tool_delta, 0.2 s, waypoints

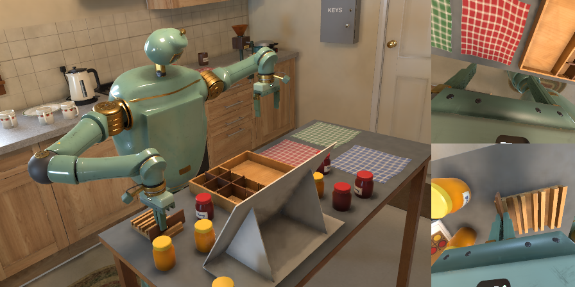R -224 662 919, 1 100 0, -72 1 70, 4. L 169 501 1435, 0 100 0, -72 0 -69, 110. Base. Camera 716, -4 40 91, 100 9 0

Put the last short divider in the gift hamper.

R500500486500500500496 L500500500 B500500500
